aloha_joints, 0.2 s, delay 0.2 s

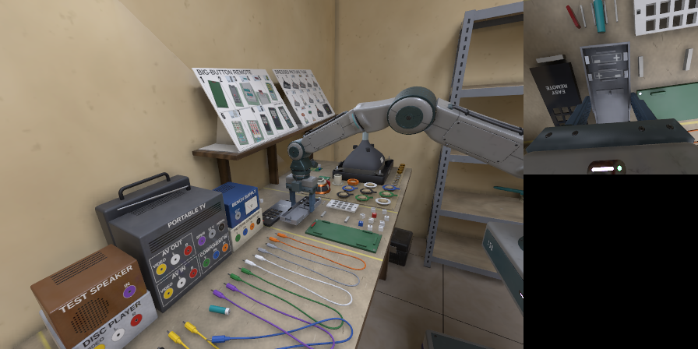R joints 2 57 -15 62 15 63 -94, 716 -101 46, -1 1 -100, -97 22 1, 69. Torso joints 432. Base. Camera 465 689 479, 44 -84 -33, -90 -43 -9
[0.028, 0.999, -0.260, 1.074, 0.254, 1.104, -1.635, 0.63, 0.432, 0.000, 0.000, 0.000]

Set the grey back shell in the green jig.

[-0.103, 0.806, -0.373, 1.458, 0.377, 0.962, -1.111, 0.61, 0.432, 0.000, 0.000, 0.000]
